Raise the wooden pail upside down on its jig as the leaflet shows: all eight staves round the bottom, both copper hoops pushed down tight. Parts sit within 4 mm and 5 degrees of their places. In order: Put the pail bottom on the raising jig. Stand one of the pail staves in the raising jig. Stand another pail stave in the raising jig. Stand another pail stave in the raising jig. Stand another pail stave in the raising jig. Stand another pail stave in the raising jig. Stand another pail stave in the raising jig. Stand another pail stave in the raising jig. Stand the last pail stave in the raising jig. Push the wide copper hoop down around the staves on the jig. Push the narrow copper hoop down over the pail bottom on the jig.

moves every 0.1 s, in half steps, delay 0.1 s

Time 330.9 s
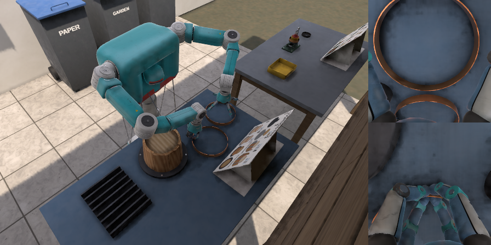C549 R515759445492600502584506554003t500492620i509500623m500508623r492500624e460692407 L560747491502600505590496543126t500605599i604500600m500396600r396500600e570672557

Rt500496500i504500499m500503499r497500499
Rt500484502i516500500m500516500r483500499
Rt500472502i526500499m500527499r473500498
Rt500478502i520500500m500522500r479500500
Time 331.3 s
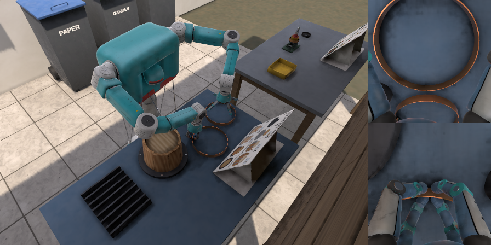C549 R515759445492600502584506554029t500477622i520500623m500520623r480500622e460692407 L560747491502600505590496543126t500605599i604500600m500396600r396500600e570672557

Rt500491501i512500500m500512500
Rm500503501r496500501
Ri501500501
hold
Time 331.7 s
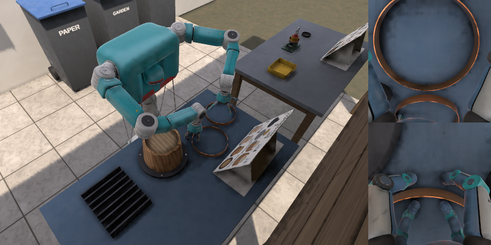C549 R515759445492600502584506554051t500468623i532500623m500532623r468500623e460692407 L560747491502600505590496543126t500605599i604500600m500396600r396500600e570672557

hold
R497494501 L498496499
R497480501 L493498490
R500462500 L486498477
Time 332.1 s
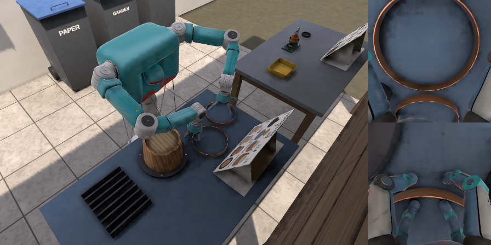C549 R515757445492600502584506554050t500468623i532500623m500532623r468500623e460691406 L559747490502600505590496543126t500605599i604500600m500396600r396500600e570672556

R500436500 L481502459
R499414502e506452487 L477506448
R499398502e506442487 L479510458
R499392502e505442489 L487512475
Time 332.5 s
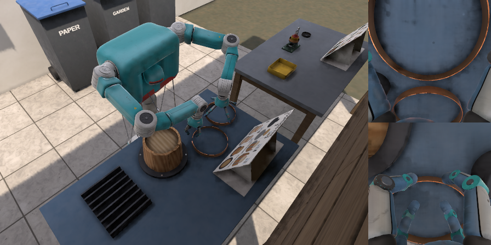C549 R515741445492600502584506554050t500468623i532500623m500532623r468500623e460682404 L555749481502600505590496543126t500605599i604500600m500396600r396500600e568675547

R500390500500502500500e502442490 L493508490
R502394496502498501500 L496502498
R505402474502476501500
R510420448503452499500
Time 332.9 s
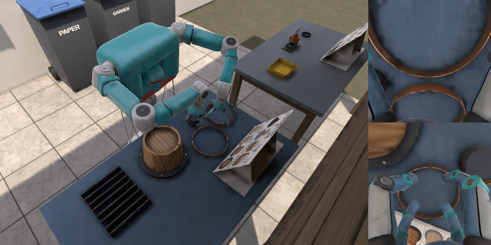C549 R516718442492600502580505560050t500468623i532500623m500532623r468500623e460669402 L554751479502600505590496543126t500605599i604500600m500396600r396500600e567676545

R518454420503428497500
R522482400502410496500
R521496391501402498500
R521498391501400498500
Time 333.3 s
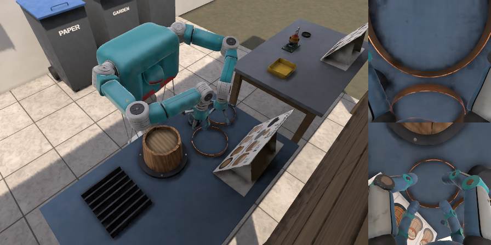C549 R521713422495600499531502595050t500468623i532500623m500532623r468500623e456666398 L554751479502600505590496543126t500605599i604500600m500396600r396500600e567676545

R521502393500402500500
R521508393498402499500
R516536420498422499500
R509574456498454499500
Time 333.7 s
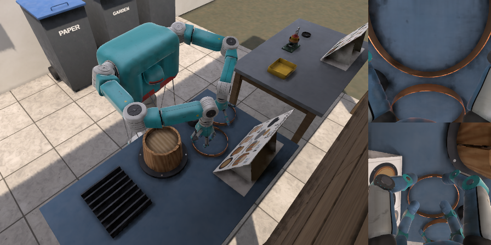C549 R525716401497600496465503594050t500468623i532500623m500532623r468500623e455667397 L554751479502600505590496543126t500605599i604500600m500396600r396500600e567676545

R504598482498480499500e503542503
R500604496e504546506
R497598501498498499500
R497592503
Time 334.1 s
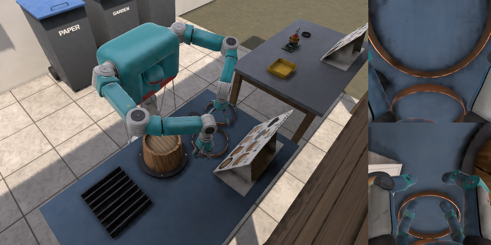C549 R526739398498600495457503590050t500468623i532500623m500532623r468500623e455677398 L554751479502600505590496543126t500605599i604500600m500396600r396500600e567676545

R497570501
R498548504
R499524502
hold
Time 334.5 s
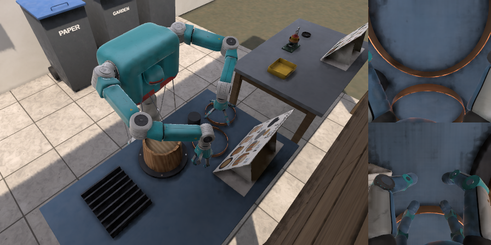C549 R526751398498600495457504590050t500468623i532500623m500532623r468500623e456684400 L554751479502600505590496543126t500605599i604500600m500396600r396500600e567676545

hold
hold
Rt500494502i506500502m500507502r494500502
Rt500471502i529500502m500529502r471500502
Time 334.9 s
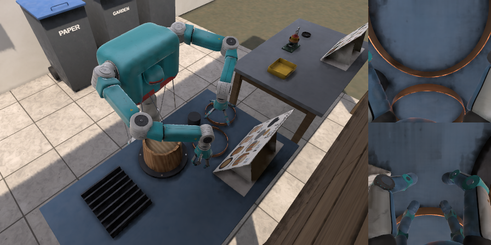C549 R526751398498600495457504590052t500467623i533500624m500532624r467500623e456684400 L554751479502600505590496543126t500605599i604500600m500396600r396500600e567676545

Rt500445491i555500491m500556491r445500491
Rt500440480i563500478m500563478r437500478
Rt500454475i549500472m500549472r451500472
Rt500476480
